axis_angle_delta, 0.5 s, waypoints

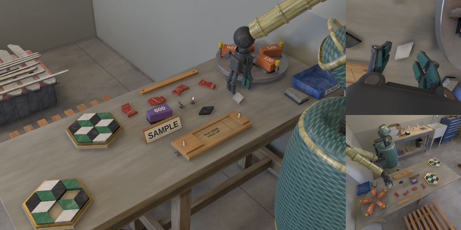R 584 -302 67, 0 0 -100, -38 -92 0, 65. Base. Camera -144 973 1039, 51 -60 -62, -76 -65 0

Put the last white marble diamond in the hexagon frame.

position: -0.2 0.1 -0.7; rotation: -0.72 -0.12 0.69 0.4; gripper: 5.4
base: 0.0 0.0 0.0
